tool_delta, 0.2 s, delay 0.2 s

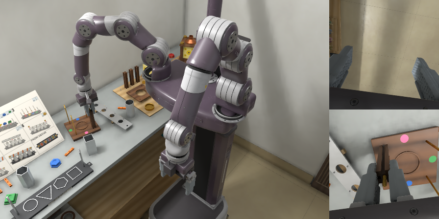R -400 976 1128, 1 100 -1, -83 0 -55, 19. L 32 775 551, 0 100 0, 74 0 -67, 94. Base. Camera 1108, -1 65 76, 100 1 0

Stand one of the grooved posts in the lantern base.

R500500501500500500517 L500500500 B500500500
